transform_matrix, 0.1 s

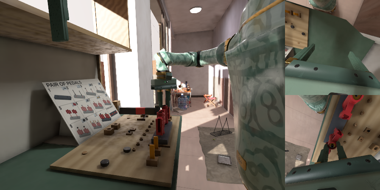R 373 -314 934, 0 0 -100, 83 56 0, 26. L 460 268 1141, 0 0 -100, 0 100 0, 110. Base. Camera 299 397 1078, 24 -96 -13, -97 -24 -5
right matrix: -0.561 0.828 0.001 0.373 0.828 0.561 -0.004 -0.314 -0.004 -0.001 -1.000 0.934; gripper: 0.026
left matrix: -1.000 -0.001 0.000 0.460 -0.001 1.000 -0.001 0.268 0.000 -0.001 -1.000 1.141; gripper: 0.110
base: 0.000 0.000 0.000

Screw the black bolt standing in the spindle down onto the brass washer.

right matrix: -0.611 0.792 0.001 0.373 0.792 0.611 -0.004 -0.313 -0.004 -0.002 -1.000 0.934; gripper: 0.024
left matrix: -1.000 -0.001 0.000 0.460 -0.001 1.000 0.000 0.268 0.000 0.000 -1.000 1.141
